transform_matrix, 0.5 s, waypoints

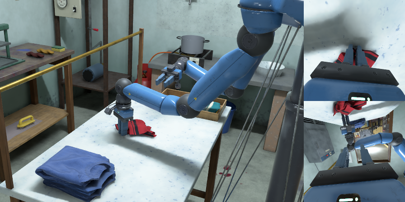R 514 -130 192, 17 96 -21, -98 17 0, 36. L 601 113 13, 1 -1 -100, 85 -53 1, 13. Base. Camera -20 1340 759, 34 -86 -39, -92 -39 5
right matrix: -0.041 -0.985 0.169 0.514 -0.209 0.174 0.962 -0.130 -0.977 0.004 -0.213 0.192; gripper: 0.036
left matrix: 0.528 0.849 0.012 0.601 0.849 -0.528 -0.006 0.113 0.001 0.013 -1.000 0.013; gripper: 0.013
base: 0.000 0.000 0.000

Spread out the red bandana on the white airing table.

right matrix: -0.042 -0.985 0.169 0.515 -0.210 0.174 0.962 -0.130 -0.977 0.005 -0.214 0.191
left matrix: 0.528 0.849 0.001 0.600 0.849 -0.528 -0.003 0.114 -0.002 0.003 -1.000 0.009; gripper: 0.006
